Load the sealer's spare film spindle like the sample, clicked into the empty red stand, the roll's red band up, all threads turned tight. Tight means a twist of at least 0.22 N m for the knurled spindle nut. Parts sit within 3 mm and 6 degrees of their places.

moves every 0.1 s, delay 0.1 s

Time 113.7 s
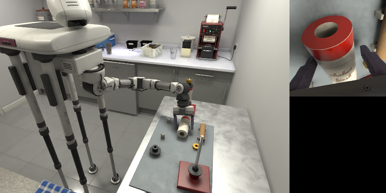C530 R553664437503589454591479466074e488632525

hold
hold
hold
R500500500500500500491
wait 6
R500491500
R500480500
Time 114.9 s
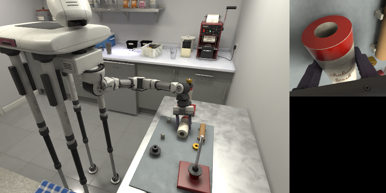C530 R553664437503589454592479466055e488632525

R500467499501501500500
R499460497502503499500
R499459492507507497500
R499462487511510495500
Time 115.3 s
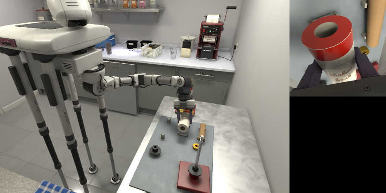C530 R553651437503590456590479463055e490625525

R499468483513512494500
R499473483513513493500
R499476484513513493500
R500476484513513492500
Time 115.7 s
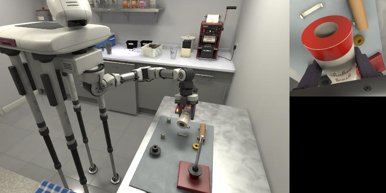C530 R552638430506596474579480442055e501607517

R500476484512513491500
R500476483512513490500
R500476483511513490500
R500475483511513490500
